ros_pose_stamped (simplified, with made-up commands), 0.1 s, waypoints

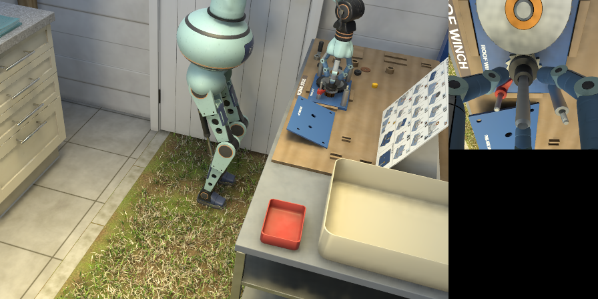R 465 -287 942, -1 0 -100, 86 -50 -1, 37, tips 0 -27 147, 23 13 147, -23 13 147. Base. Camera 460 -1946 1755, -18 79 -59, 96 27 8
pose: {position: {x: 0.4652, y: -0.2873, z: 0.9424}, orientation: {x: -0.867, y: -0.499, z: 0.003, w: 0.003}}
gripper: {position: 0.0367}
thumb: {thumb_x: 0.0000, thumb_y: -0.0265, thumb_z: 0.1465}
index: {index_x: 0.0225, index_y: 0.0130, index_z: 0.1470}
middle: {middle_x: -0.0231, middle_y: 0.0132, middle_z: 0.1469}
base: {forward: 0.0000, left: 0.0000, turn_left: 0.000}

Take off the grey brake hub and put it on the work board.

pose: {position: {x: 0.4657, y: -0.2879, z: 0.9225}, orientation: {x: -0.867, y: -0.498, z: 0.002, w: 0.001}}
gripper: {position: 0.0369}
thumb: {thumb_x: 0.0000, thumb_y: -0.0261, thumb_z: 0.1471}
index: {index_x: 0.0228, index_y: 0.0131, index_z: 0.1471}
middle: {middle_x: -0.0227, middle_y: 0.0130, middle_z: 0.1471}
base: {forward: 0.0002, left: 0.0000, turn_left: 0.000}
